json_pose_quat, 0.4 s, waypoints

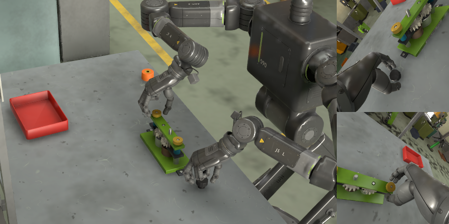R 432 -82 105, 0 0 -100, 96 -26 0, 38, tips 15 20 124, 23 73 125, 6 74 125, -10 40 66, -21 39 60. L 403 180 30, 0 0 -100, -90 43 0, 45, tips 15 -17 125, 23 -76 126, 6 -77 126, -10 -42 57, -22 -40 52. Base. Camera 1080 1219 1106, -39 -73 -57, -90 43 6
{"right": {"position": [0.432, -0.082, 0.105], "rotation": [0.001, 0.795, 0.606, -0.001], "gripper": 0.038, "thumb": [0.015, 0.020, 0.124], "index": [0.023, 0.073, 0.125], "middle": [0.006, 0.074, 0.125], "ring": [-0.010, 0.040, 0.066], "little": [-0.021, 0.039, 0.060]}, "left": {"position": [0.403, 0.180, 0.030], "rotation": [0.000, -0.535, 0.845, -0.001], "gripper": 0.045, "thumb": [0.015, -0.017, 0.125], "index": [0.023, -0.076, 0.126], "middle": [0.006, -0.077, 0.126], "ring": [-0.010, -0.042, 0.057], "little": [-0.022, -0.040, 0.052]}, "base": [0.000, 0.000, 0.000]}

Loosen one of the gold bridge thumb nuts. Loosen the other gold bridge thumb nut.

{"right": {"index": [0.024, 0.073, 0.125], "middle": [0.006, 0.073, 0.125], "ring": [-0.009, 0.040, 0.066]}, "left": {"position": [0.409, 0.158, 0.113], "rotation": [0.000, -0.506, 0.862, -0.002], "gripper": 0.044, "index": [0.023, -0.077, 0.125], "ring": [-0.010, -0.040, 0.065], "little": [-0.021, -0.039, 0.060]}}
